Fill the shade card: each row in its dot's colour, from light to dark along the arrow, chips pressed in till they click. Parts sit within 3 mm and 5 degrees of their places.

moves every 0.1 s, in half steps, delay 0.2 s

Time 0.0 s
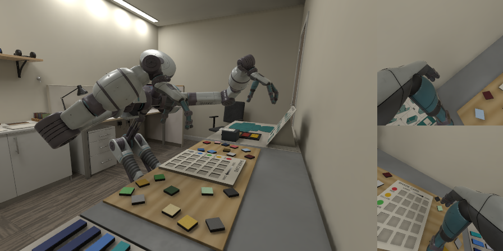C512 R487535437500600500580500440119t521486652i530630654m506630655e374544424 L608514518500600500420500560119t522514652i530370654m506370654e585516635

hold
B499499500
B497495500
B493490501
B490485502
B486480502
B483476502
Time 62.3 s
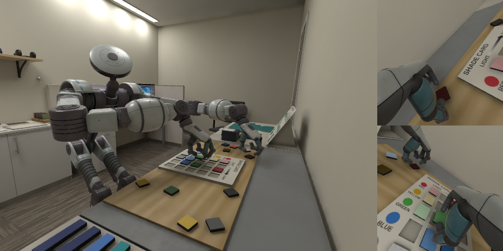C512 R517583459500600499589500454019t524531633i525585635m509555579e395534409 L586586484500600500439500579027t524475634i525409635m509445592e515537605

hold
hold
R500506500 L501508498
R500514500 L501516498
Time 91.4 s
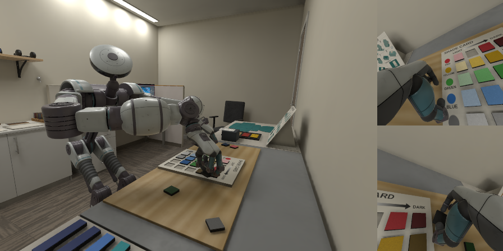C512 R519580413501600499557498418019t524530634i526584636m509555579e390531406 L525581496493600501401493510026t524474633i525409635m509446593e514538612

R436502559503478502500 L586500555502460497500e498496518
R436500559503478502500 L587500553502460497500e500496512
R436500559502478501500 L585500552502460494500e500496507
R438500560502478501500 L585500552502460494500e500496504
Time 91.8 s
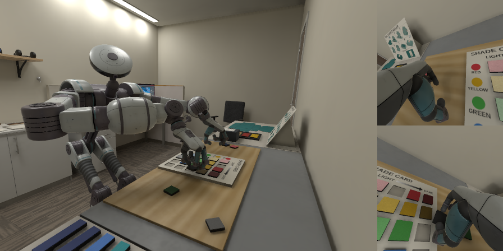C512 R503580427501600499571499429019t524530634i526584636m509555579e376532400 L546581509495600500403495478026t524474633i525409635m509446593e514537618

R437502562503478502500 L584500554500462496500e500498500
R438500560503478502500 L583500553500462496500e500498496
R441502555502478501500 L578502549502462497500e502500489
R452508545502480501500 L565510539503462495500e502502482
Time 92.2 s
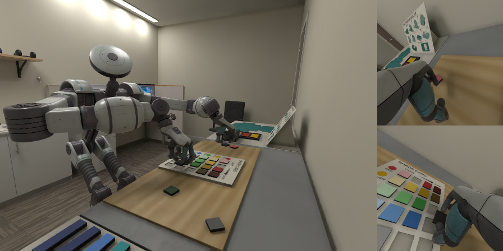C512 R492580438501600499580499440019t524530634i526584636m509555579e368532397 L561581518497600499411497455026t524474633i525409635m509446593e513536618

R464518534503482502500 L548520528503468495500
R481520519503488502500 L526524514500480496500
R493520507 L510522506
R499510502 L502512501
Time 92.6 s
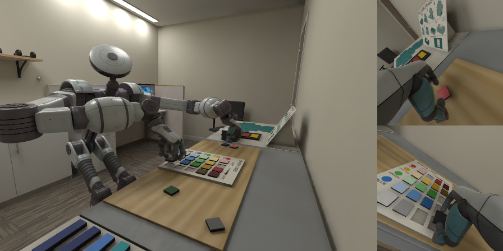C512 R482582447501600499588499452019t524530634i526584636m509555579e361532396 L575583527499600500426499433026t524474633i525409635m509446593e514537616

hold
hold
hold
R500508500 L498508496
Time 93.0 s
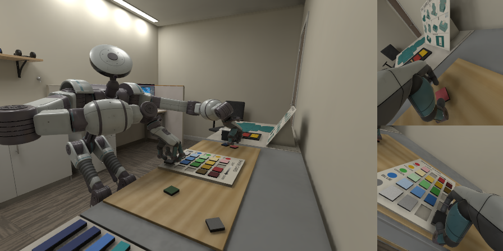C512 R481584448500600500589500454019t524530634i526584636m509555579e360534396 L577586528500600500428500430026t524474633i525409635m509446593e514538615

R500514500500502500500 L498516496
R500516500 L498520496
R500510500 L500518500
R500508500 L500512500
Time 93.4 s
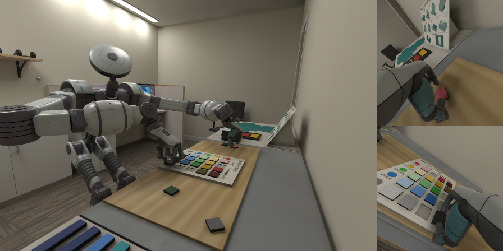C512 R481586448500600500588500453019t524530634i526584636m509555579e360535396 L576588527500600500428500430026t524474633i525409635m509446593e513540615

R500508500 L500508500
R500508500
hold
hold
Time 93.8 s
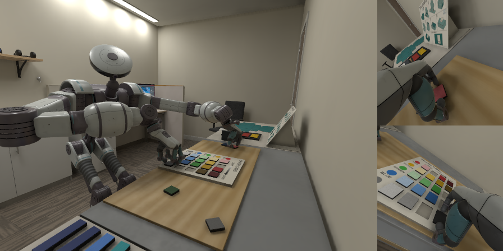C512 R481587448500600500588500453019t524530634i526584635m509555579e360535396 L576590527500600500428500430026t524474633i525409635m509446593e513541615

R500504500t500503499i500497499 Lt500496500i500503500
Rt500500501i500499500 Lt500493500i501507500
R500502500t500499500i500501500 Lt500490500i501510500
R500498500 Lt500501500i500501500
R500486500501500503500t500498500i500502500 Lt500499499i500501499m500500498
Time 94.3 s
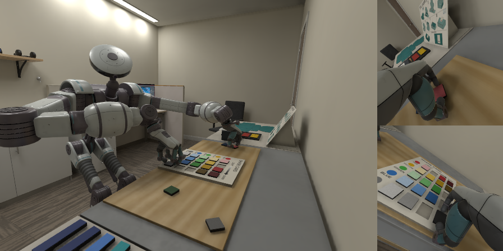C512 R481587448500600501588500453020t524530634i526584635m509555579e360535396 L576590527500600500428500430019t524469634i525414635m509446593e513541615

R497474501501500506500t500498500i500502500 Lt501497498i501503498m500501496
R475476506504500509500t500496500i499506500m500499506 Lt500499499i500501499
R454490509506500513500i499505500m500500507 Lt500497499i500503499m500500496
R461514506t500499499m500500507 Lt500496499i500504499m500500496
